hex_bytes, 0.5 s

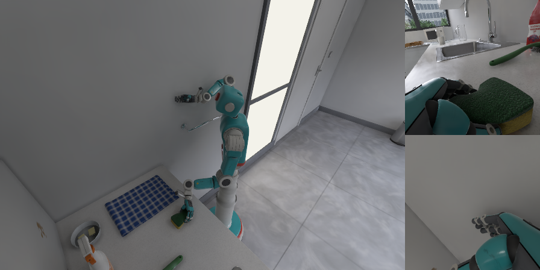R -109 439 962, -49 -10 -87, -87 -2 50, 63, tips 10 -8 81, 14 69 82, 3 70 83, -8 70 80, -19 69 68. L -78 880 503, -49 66 -57, -66 15 73, 43, tips 13 -2 82, 14 -55 83, 3 -54 83, -8 -58 80, -18 -55 72. Camera 896, 2 58 81, 100 -3 0

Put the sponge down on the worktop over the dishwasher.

8017F980D7FF80080000080080080080080080080080080080080080080080080083966271A7FF8008018E980080080080080080080080080080080080080A80C7F8
